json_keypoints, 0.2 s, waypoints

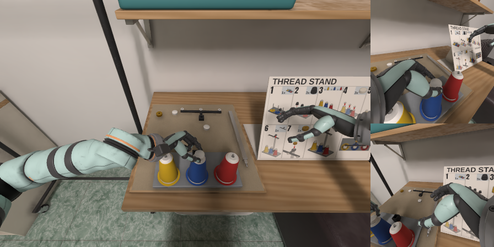R 459 -258 1005, 8 76 -64, 99 -11 0, 60, tips 13 3 105, 18 75 105, 3 76 105. L 434 -37 927, -20 -75 -63, -97 25 2, 14, tips 13 -21 105, 12 -58 105, 5 -37 56. Base. Head 0 31. Camera 208 -1 1273, 71 0 -71, 0 -100 0
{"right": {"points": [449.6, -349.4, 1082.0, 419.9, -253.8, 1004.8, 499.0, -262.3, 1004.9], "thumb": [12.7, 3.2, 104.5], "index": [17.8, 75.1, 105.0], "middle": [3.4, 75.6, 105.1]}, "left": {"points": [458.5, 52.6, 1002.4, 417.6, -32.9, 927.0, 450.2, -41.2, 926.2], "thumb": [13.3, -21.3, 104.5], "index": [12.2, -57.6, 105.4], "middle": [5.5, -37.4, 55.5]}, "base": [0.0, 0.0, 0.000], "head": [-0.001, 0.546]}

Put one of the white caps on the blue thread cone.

{"right": {"points": [449.6, -349.3, 1082.1, 419.5, -253.7, 1004.8, 499.3, -262.3, 1004.9], "thumb": [13.0, 3.3, 103.8], "index": [17.7, 75.7, 105.9], "middle": [3.5, 75.8, 105.1]}, "left": {"points": [458.5, 52.9, 1002.1, 424.3, -34.2, 926.4, 443.7, -39.1, 925.9], "thumb": [13.4, -23.3, 104.5], "index": [13.2, -55.6, 105.4], "middle": [5.5, -37.1, 55.3]}, "base": [0.1, -0.1, 0.000]}
